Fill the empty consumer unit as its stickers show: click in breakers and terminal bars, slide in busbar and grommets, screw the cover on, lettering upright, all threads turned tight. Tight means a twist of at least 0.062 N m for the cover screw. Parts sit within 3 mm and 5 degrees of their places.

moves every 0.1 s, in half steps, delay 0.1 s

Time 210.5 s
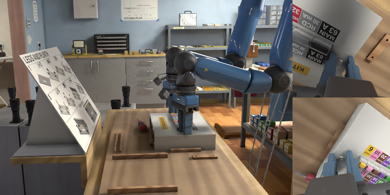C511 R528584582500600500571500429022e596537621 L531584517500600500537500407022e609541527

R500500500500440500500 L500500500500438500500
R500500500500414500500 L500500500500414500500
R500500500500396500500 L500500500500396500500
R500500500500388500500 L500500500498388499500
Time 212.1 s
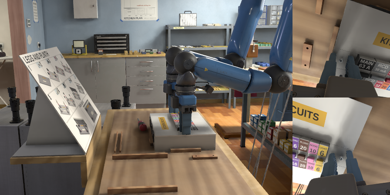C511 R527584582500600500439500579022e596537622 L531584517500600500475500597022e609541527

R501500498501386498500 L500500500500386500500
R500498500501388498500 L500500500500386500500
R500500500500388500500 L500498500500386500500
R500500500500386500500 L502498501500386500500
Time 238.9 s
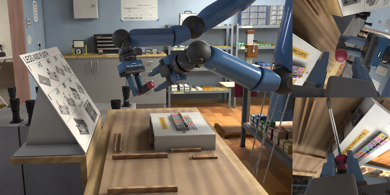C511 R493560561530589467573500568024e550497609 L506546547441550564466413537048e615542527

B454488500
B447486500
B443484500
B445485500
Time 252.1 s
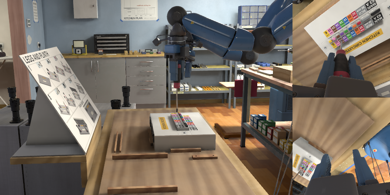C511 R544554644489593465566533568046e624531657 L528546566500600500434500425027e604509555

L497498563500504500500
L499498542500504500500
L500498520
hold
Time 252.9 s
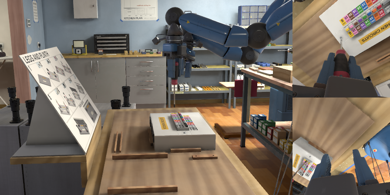C511 R544554644489593465566533568046e624531657 L528546581500600500430500428027e603505562

L502514501
L503520500501500498500
L503520500
L500516500
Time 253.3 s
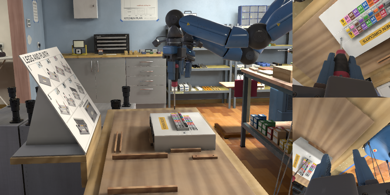C511 R544554645489593465566533568046e624531657 L528549581500600500430500428027e604506562

L500512500
L500508500
L502508501
L500508500
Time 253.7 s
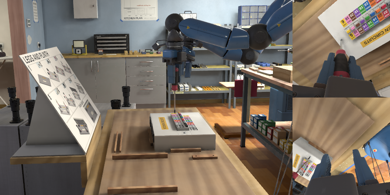C511 R544554644489593465566533568046e624531657 L528552581500600500430501428027e604507562

L501508498
hold
hold
hold
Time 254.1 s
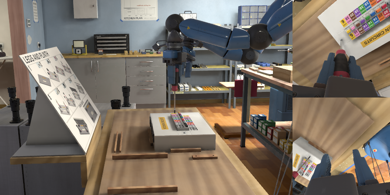C511 R544554645489593465566533568046e624531657 L528552582500600501430500428027e604507562

L500508500500520500500
L500508500500542500500
L501506498500566500500
L501506498500586500500
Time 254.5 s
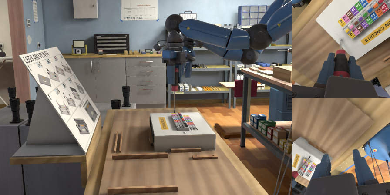C511 R544554644489593465566533568046e624531657 L528552582500600501420500440027e604507562

L500506500500594500500
L500506500500594500500
L500506500499596502500
L500500500500476500500
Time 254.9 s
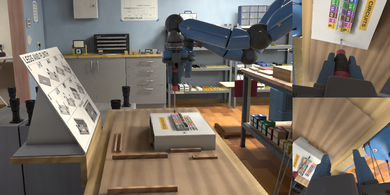C511 R544554644489593465566533568046e624531657 L528552582500600501400500502027e604507562

L498500499
hold
hold
hold
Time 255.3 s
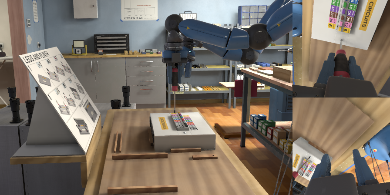C511 R544554644489593465566533568046e624531657 L528552582501600501400501492027e604506562

L500504500499512502500
L501508498499526502500
L501508498499534502500
L500508497499534502500
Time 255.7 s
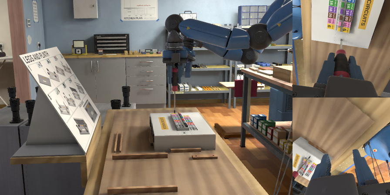C511 R544554645489593465566533568046e624531657 L528552582500600500400500501027e604507562

L498508499499522502500
hold
hold
L498508499499498502500
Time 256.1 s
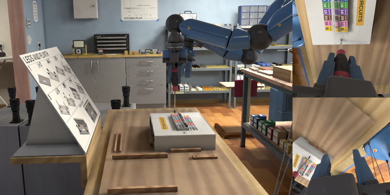C511 R544554645489593465566533568046e624531657 L528552582500600501401500516027e604507562

L498506499499492502500
L498504499499488502500
L500502497500488500500
L500492497500492500500
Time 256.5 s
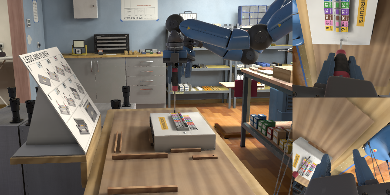C511 R544554645489593465566533568046e624531657 L528552582500600500401500511027e604507562

L498482499
L500474500
L503474500499502502500
L505486496500506510500
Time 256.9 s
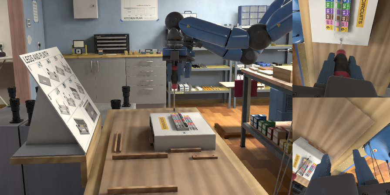C511 R544554644489593465566533568046e624531657 L527549581500600500400500507027e604506562

L508500493503514520500
L514512488505524534500
L518516483509532544500
L523516480516540552500
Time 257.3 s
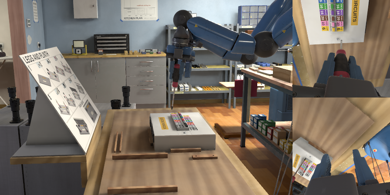C511 R544554645489593465566533568046e624531657 L529549580484599503403484518027e612516560

R501498496 L527514480521544556500
R499496482501500498500 L530512483525544556500
R495494461501500496500 L531510486529542554500
R489490434500500493500 L530510487531540548500
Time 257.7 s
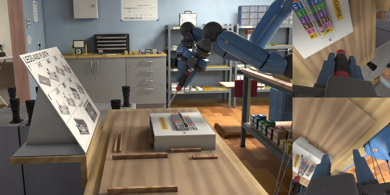C511 R544554643490593466566532568046e623530656 L535552576451582528428443540027e637535550

R485488411500500490500 L527508490531536541500
R480484394498500486500 L522506491526526529500
R480484384498500483500 L515504494518518519500
R482482381500500477500 L507500498510510510500
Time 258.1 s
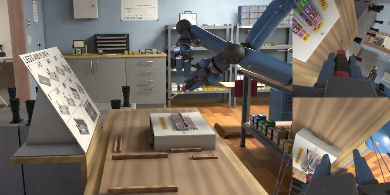C511 R540551624497594465568527568046e616526649 L541554573440555558461417539027e654540543

R484482385500500473500
R486480392502500471500
R487482400502500471500
R491494406502500474500
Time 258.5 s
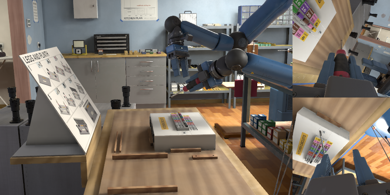C511 R537548598516593466572512568046e603512636 L542554573440550563466413537027e655541543

R498512413502500481500
R508530433500500490500
R515544461
R517548478
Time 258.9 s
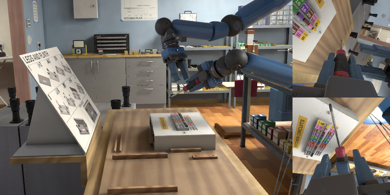C511 R536550579531590468573500568046e594495625 L542554573440550563466413537027e655541543

R515542486499500502460
R509528492500500500460
R502512497500500500460
R498502499
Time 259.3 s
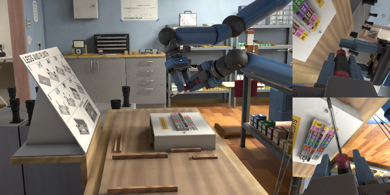C511 R539559576531589467573500568046e595496623 L542554573440550563466413537027e655541543

hold
R502498501500500500467
R500498500
hold
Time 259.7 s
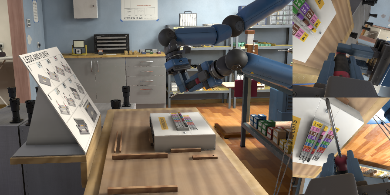C511 R539559575531589467573500568024e595496623 L542554573440550563466413537027e655541543

hold
L502500501
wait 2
L502500501500502500521
hold
L503498502
hold
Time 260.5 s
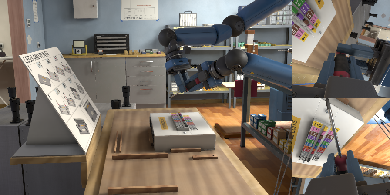C511 R539559576531589467573500568024e595496623 L542554573440550563466413537027e655541543

hold
hold
hold
L500500500
hold
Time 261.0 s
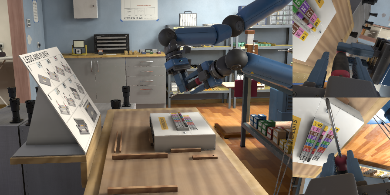C511 R539559575530589467573500568024e595496623 L542554573441550563466413537048e655541543

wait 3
L502498497
L511490488
L522482477
L535472464
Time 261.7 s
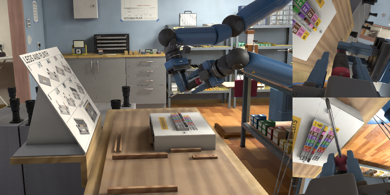C511 R539559575531589467573500568024e595496623 L544553571441550563466413537048e656541543

L544464455500500497500
L544468448490500490500
R500500503502504501500 L538478446479500482500
R498510519508512506500 L526490452469500472500
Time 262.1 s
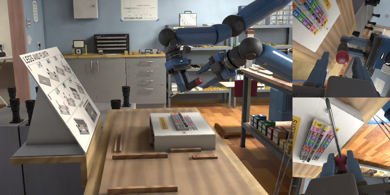C511 R539559575530590467573500568024e595496623 L553546561443556560462417541048e659542541

R495522536514524511500 L515500461464500465500
R494532558522538517500 L511506466462500464500
R496538575531546518500 L511506463461498465500
R500540580537550518500 L511502463460498473500
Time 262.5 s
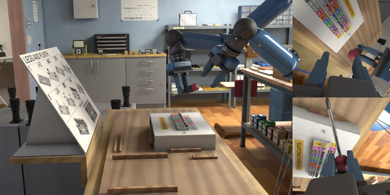C511 R538565585514596475587500550024e603509627 L556546551461582541444443560048e649539540

R499538577536548515500 L508498463462498484500
R500530560530538510500 L506498462462496494500
R499520542522528504500 L505500461462494501500
R500508520512514501500 L503500470468494503500
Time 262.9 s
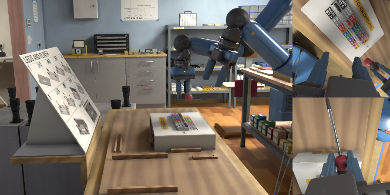C511 R538572600501600497598500519024e612519631 L558546543469594514438469572048e641537541

R501502506 L501498478476494502500
L501498488487496500500
hold
hold
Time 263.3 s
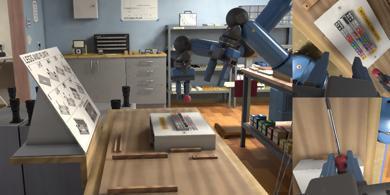C511 R538573602500600500599499515024e612520630 L558546539467595499435479573048e642537543

hold
B503501500
B507502500
L498500499 B512503500
B517505500
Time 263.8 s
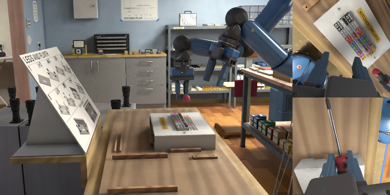C511 R536573602500600500599500515024e611519630 L557546539467594499435479573048e641537542

R496502499 B521506500
B525507500
B527507501
B529508501
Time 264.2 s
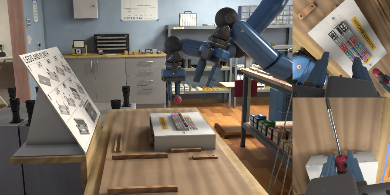C511 R526573598501600500599499515024e602519627 L546546535467595499435479573048e632537539

B531508500
B532509500
B531509500
B531509500
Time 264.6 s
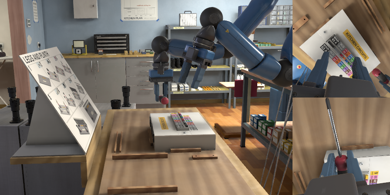C511 R512573593501600500599499515024e588519622 L533546530467595499435479573048e619537535

B530508500
B528507500
B525507500
B521506500
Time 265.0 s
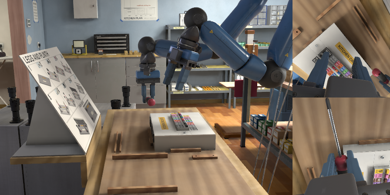C511 R499573589501600500599499515024e575519618 L520546526468595499435479573048e605537531

B517505500
B513504501
B509503501
B504501500
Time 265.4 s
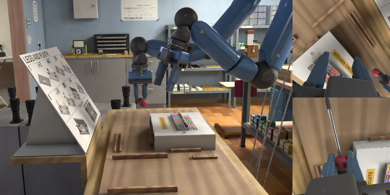C511 R492573586501600500599499516024e567519615 L513546523468595499435479573048e598537528

hold
hold
hold
hold
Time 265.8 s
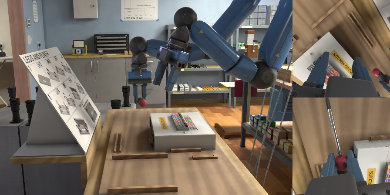C511 R492573587501600500599499516024e566519615 L513546523467595499435479573048e597537527

hold
R498518499
R497536500
R496554502
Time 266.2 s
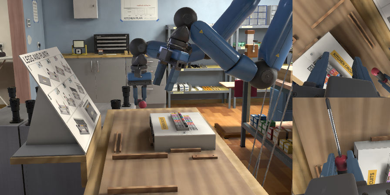C511 R492576586501600500599499516024e566519615 L512546523467595499435479573048e597537527

R496568502
R496572502
R494568501500500503500
R497554500
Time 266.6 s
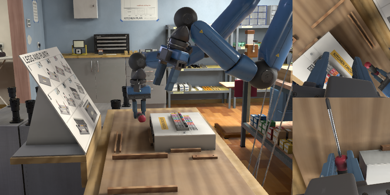C511 R491591587501600500599499516024e564518614 L512546523467595499435479573048e597537527

R498536499
R501518498
hold
hold
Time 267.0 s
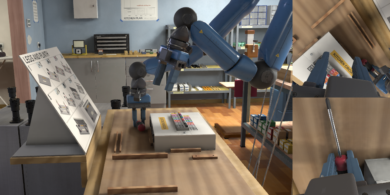C511 R491598587500600500599500516024e562515613 L512546523467595499435479573048e597537527

hold
R500498500500500500522
hold
hold
hold
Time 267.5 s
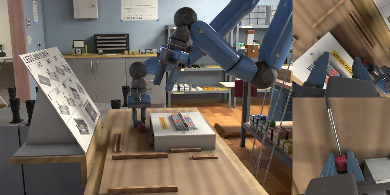C511 R491598587500600500599500516029e562515613 L512546523467595499435479573048e597537527

hold
hold
hold
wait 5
R500496500
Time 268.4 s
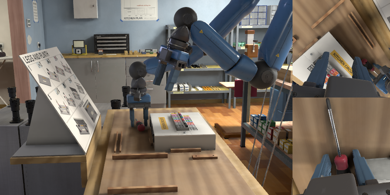C511 R491598587500600500599500516046e562515613 L512546523467595499435479573048e597537527

R500482500
R502464501
R502440501
R502422501
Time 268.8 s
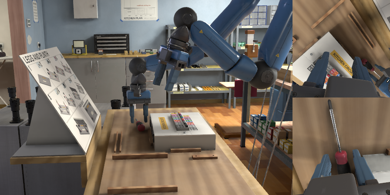C511 R491592587500600500599500516046e564517614 L512546523467595499435479573048e597537527

R504412501
R510412500
R526418499
R543430503
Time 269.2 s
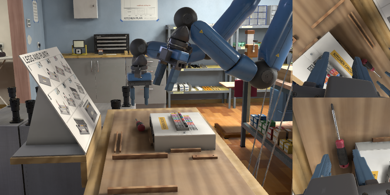C511 R492573587499600500599501516046e567520615 L512546523467595499435479573048e597537527

R543450503
R533468502
R519486502
hold
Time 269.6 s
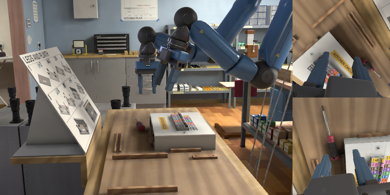C511 R500563587499600500599501516046e572524616 L513546523467595499435479573048e597537527

R500500500
hold
hold
hold
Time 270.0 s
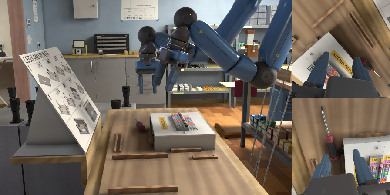C511 R500563587500600500599500516046e572525616 L512546523467595499435479573048e597537527

hold
hold
hold
hold
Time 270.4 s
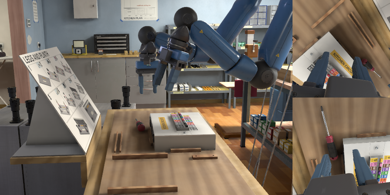C511 R501563587500600500599500516046e572525616 L512546523467595499435479573048e597537527

hold
hold
hold
hold
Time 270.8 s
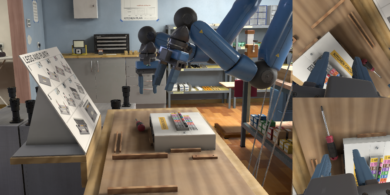C511 R500563587500600500599500516046e572525616 L512546523467595499435479573048e597537527

hold
hold
hold
hold
